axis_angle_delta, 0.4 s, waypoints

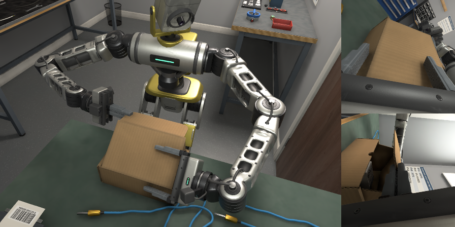R 398 -33 1002, 18 98 4, -30 2 95, 2. L 538 98 968, -21 -96 -20, -77 3 64, 100. Base. Camera 874 210 1495, -72 -16 -68, -26 96 4

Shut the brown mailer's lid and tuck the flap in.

right position: 0.7 0.0 -1.2; rotation: -0.04 -1.00 -0.02 17.2; gripper: 0.0
left position: 0.0 0.0 0.0; rotation: -0.25 0.69 -0.68 0.2; gripper: 10.0
